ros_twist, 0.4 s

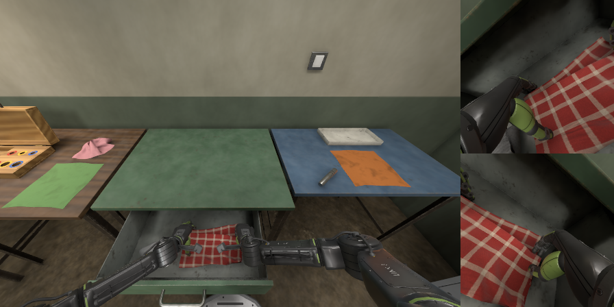R 380 -38 645, 1 9 -100, 100 1 1, 25, tips 15 27 124, 24 68 125, 6 68 125, -10 40 66, -21 39 59. L 380 181 640, 2 -9 -100, -100 1 -2, 96, tips 16 9 123, 21 -105 125, 4 -106 125, -12 -107 122, -28 -103 103. Base. Head 0 41. Camera 106 1 1412, 75 0 -66, 0 -100 0

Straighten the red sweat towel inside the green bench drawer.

right_twist: {linear: {x: 0.014, y: -0.001, z: 0.003}, angular: {x: 0.00, y: 0.00, z: 0.00}}
right_gripper: {position: 0.012}
right_thumb: {thumb_x: 0.000, thumb_y: 0.017, thumb_z: 0.000}
right_index: {index_x: 0.000, index_y: -0.016, index_z: 0.000}
right_middle: {middle_x: 0.000, middle_y: -0.016, middle_z: 0.000}
right_ring: {ring_x: 0.000, ring_y: 0.000, ring_z: 0.000}
right_little: {little_x: 0.000, little_y: 0.000, little_z: 0.000}
left_twist: {linear: {x: 0.000, y: 0.000, z: 0.000}, angular: {x: 0.00, y: 0.00, z: 0.00}}
left_gripper: {position: 0.096}
left_thumb: {thumb_x: 0.000, thumb_y: 0.000, thumb_z: 0.000}
left_index: {index_x: 0.000, index_y: 0.000, index_z: 0.000}
left_middle: {middle_x: 0.000, middle_y: 0.000, middle_z: 0.000}
left_ring: {ring_x: 0.000, ring_y: 0.000, ring_z: 0.000}
left_little: {little_x: 0.000, little_y: 0.000, little_z: 0.000}
cmd_vel: {linear: {x: 0.000, y: 0.000}, angular: {z: 0.000}}
head: {pan: 0.00, tilt: 0.00}
